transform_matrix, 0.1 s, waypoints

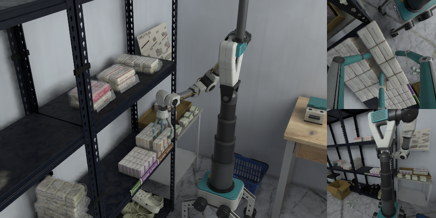R 389 168 802, 4 0 -100, -49 87 -2, 76, tips 0 -40 200, 44 26 200, -36 21 200. Base. Camera -553 1922 2117, 41 -77 -49, -88 -47 0
matrix: -0.869 -0.493 0.037 0.389 -0.493 0.870 0.001 0.168 -0.033 -0.017 -0.999 0.802; gripper: 0.076; thumb: 0.000 -0.040 0.200; index: 0.044 0.026 0.200; middle: -0.036 0.021 0.200
base: 0.000 0.000 0.000

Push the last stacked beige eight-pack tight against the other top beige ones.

matrix: -0.827 -0.474 0.302 0.386 -0.499 0.867 -0.005 0.169 -0.259 -0.155 -0.953 0.816; gripper: 0.077; index: 0.045 0.027 0.201
